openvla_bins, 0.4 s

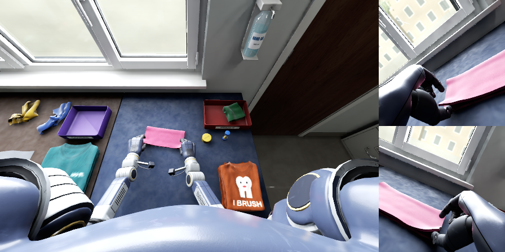R -48 111 792, -32 -7 95, 4 -100 -7, 18, tips 15 24 124, 16 70 125, 6 44 74, -10 41 66, -22 39 60. L -266 92 802, 1 -6 100, 3 100 6, 18, tips 15 -24 125, 15 -70 125, 6 -43 74, -10 -40 66, -22 -39 59. Base. Head 0 60. Camera 777, 0 -50 -87

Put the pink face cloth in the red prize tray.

142 136 98 112 128 116 47 128 128 128 128 128 128 128 128 128 128 128 128 128 128 128 114 142 96 119 133 129 47 128 128 128 128 128 128 128 128 128 128 128 128 128 128 128 128 128 128 128 128
